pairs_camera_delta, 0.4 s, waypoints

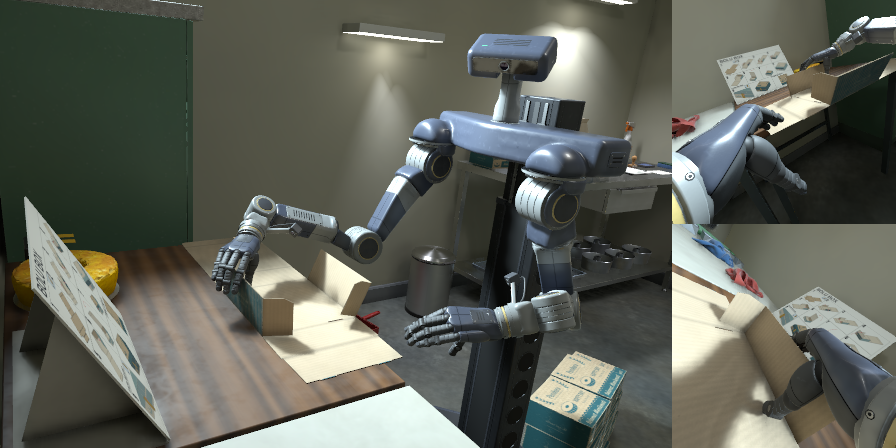R -212 148 1157, -14 97 -22, -8 -23 -97, 96, tips 16 -8 122, 21 105 124, 4 106 125, -12 107 122, -28 104 102. L 194 236 1065, -58 63 52, 81 43 39, 96, tips 15 12 123, 21 -105 125, 4 -107 126, -12 -107 122, -28 -104 102. Base. Camera 1358, 8 -95 -29

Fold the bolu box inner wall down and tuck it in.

R: position x=+0 y=+4 z=+0 rotation rx=-0.4 ry=-0.1 rz=-0.2 thumb thumb_x=+3 thumb_y=-1 thumb_z=+0 index index_x=+0 index_y=+0 index_z=+0 middle middle_x=+0 middle_y=+0 middle_z=+0 ring ring_x=+0 ring_y=-1 ring_z=+0 little little_x=+0 little_y=+0 little_z=+0 | L: position x=-2 y=+24 z=+7 thumb thumb_x=+0 thumb_y=+0 thumb_z=+0 index index_x=+0 index_y=-1 index_z=+0 ring ring_x=+0 ring_y=+0 ring_z=+0 little little_x=+0 little_y=+0 little_z=+1 | base forward=+0 left=+0 turn_left=+0.0
